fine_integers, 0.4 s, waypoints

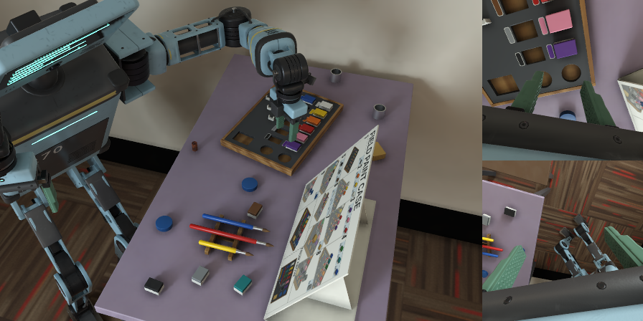R 404 -201 325, 0 0 -100, -52 -85 0, 110. L 426 502 103, -1 1 -100, 98 -21 -1, 53. Base. Camera 1124 -297 1060, -52 47 -71, 68 74 -1
40419,-20075,32474,30243,-8496,0,11000,42560,50167,10260,-24338,-19642,-68,5273,0,0,0

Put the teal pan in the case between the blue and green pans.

40439,-20056,32470,30249,-8498,-5,11000,50389,37501,10239,-27672,-14626,-86,5273,0,-1,0
